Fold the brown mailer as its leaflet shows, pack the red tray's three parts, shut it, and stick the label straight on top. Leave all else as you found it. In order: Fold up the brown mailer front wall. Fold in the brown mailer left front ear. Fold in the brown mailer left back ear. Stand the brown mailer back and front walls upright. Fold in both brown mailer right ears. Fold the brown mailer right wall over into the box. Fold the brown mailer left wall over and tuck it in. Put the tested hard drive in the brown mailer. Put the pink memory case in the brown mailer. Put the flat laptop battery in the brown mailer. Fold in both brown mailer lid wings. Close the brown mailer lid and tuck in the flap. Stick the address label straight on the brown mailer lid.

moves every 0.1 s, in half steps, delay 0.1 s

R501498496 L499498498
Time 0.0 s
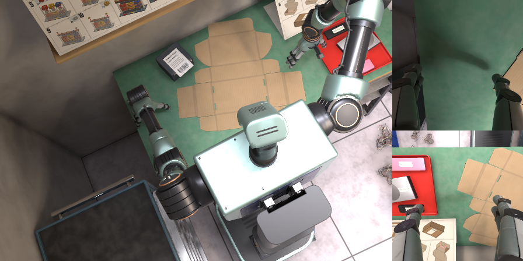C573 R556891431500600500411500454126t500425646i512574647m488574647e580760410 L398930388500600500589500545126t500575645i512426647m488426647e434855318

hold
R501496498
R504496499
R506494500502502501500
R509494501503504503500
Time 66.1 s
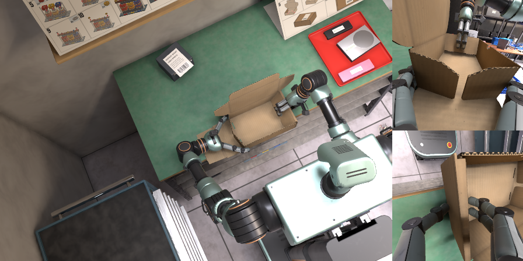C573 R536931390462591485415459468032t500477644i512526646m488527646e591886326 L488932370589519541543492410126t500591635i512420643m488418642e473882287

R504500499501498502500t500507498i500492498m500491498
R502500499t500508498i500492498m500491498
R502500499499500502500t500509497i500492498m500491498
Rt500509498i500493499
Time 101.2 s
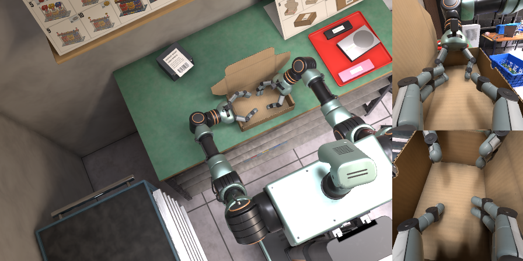C573 R516934403438573472449489585049t500466646i512533647m488532647e587880349 L501920394588525541538514409049t500534645i512467646m488467647e481878302

L500506500503500497500
Rm500507501 L500508500501500496500
L499508498503500495500
L499510498t500501501
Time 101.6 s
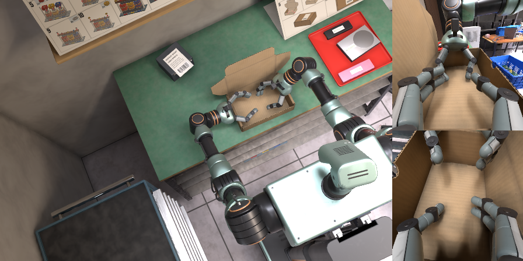C573 R516934403438573472449489585049t500466646i512533647m488533646e587879349 L501921394588522541539514409050t500534645i512467646m488467647e480878304

Rt500498500 L499510498503500497500
hold
hold
hold
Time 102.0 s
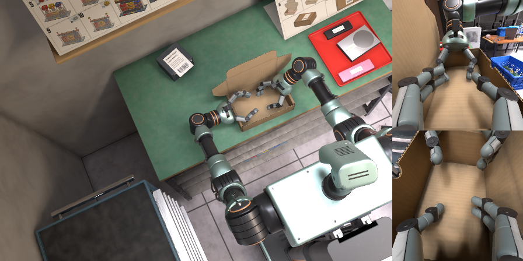C573 R516934403438573472449489585050t500466645i512533647m488533646e587879349 L501921395588522542540514409051t500535646i512467646m488467647e480877304

R504484493498504501500t500489500i500509500m500516501 L495488489499502502500t500496499i500502500m500502499
R507456489498506501500t500478499i500517500m500527499 L490466480494500508500t500491498i500506499m500507499
R507430488t500475499i500524500m500527498 L482446470491498511500t500486496i500510498m500511498
R512416486500502500500t500479500i500523500m500520498 L475440451487494512500t500501500i500500501m500500501
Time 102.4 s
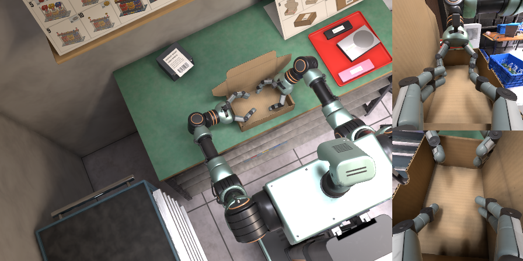C573 R517928402437573473451490587079t500451645i512544647m488552647e588881346 L499917393586528542540512409042t500529645i512471646m488471646e481880299

R517416488 L468448443485492513500i500497501m500496501
R513448494m500502500 L478472463t500507502
Rm500498501 L492492488
Rt500501500m500497501
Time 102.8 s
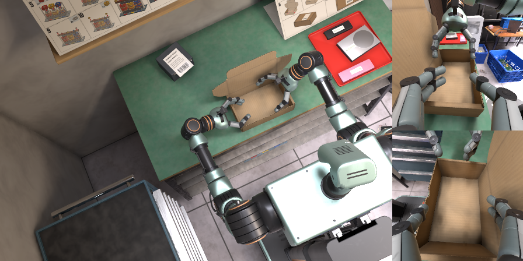C573 R520915400437573474452490587112t500435646i512563647m488566646e590882344 L494909384582538542543508410045t500532645i512470647m488470647e481884288

Rt500501500
hold
hold
R499496496 L503496495
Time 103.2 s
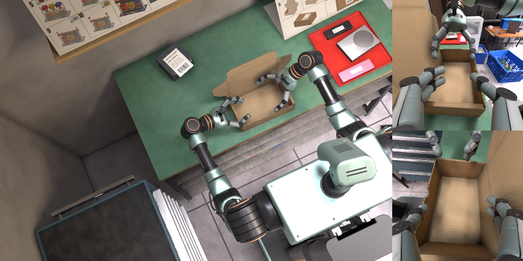C573 R519916401437573473451490587110t500436645i512563647m488563647e590882344 L494909385583537542543508410046t500532645i512470647m488469647e480883288

R503494495 L500494492
R528474496 L473488475494494506500
R558456497 L444482454488488514500
R585462505501504496500 L432478441486486517500
